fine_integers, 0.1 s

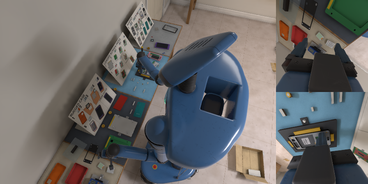R 477 -533 34, 0 0 -100, 100 0 0, 0. L 401 333 143, 34 13 -93, -87 -32 -37, 94. Base. Camera 28 519 1518, 23 -47 -85, -93 -37 -4
47687,-53281,3404,22159,22200,13,0,40103,33287,14339,-23099,16159,-3043,9400,0,0,0

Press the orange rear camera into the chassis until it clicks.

47625,-53211,2521,22170,22210,13,0,40155,33226,14319,-23099,16162,-3027,9400,18,-23,-2
